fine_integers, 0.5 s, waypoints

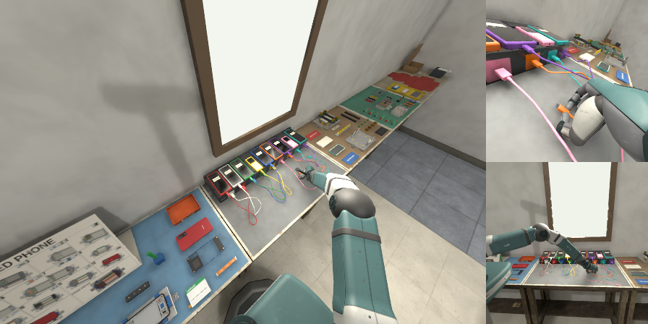R 634 475 -5, -6 36 -93, 98 20 1, 0, tips 18 35 105, 19 57 107, 7 45 62. Base. Head 52 50. Camera -13 233 825, 40 51 -77, 79 -62 0
63371,47509,-487,-17909,-21998,-3520,48,1832,3539,10513,1854,5718,10687,681,4457,6247,0,0,0,9080,8726

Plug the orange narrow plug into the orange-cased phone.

63870,48185,-615,-18714,-18212,-6549,0,1874,4270,10202,1952,5005,10335,682,4459,6237,0,0,0,9080,8726
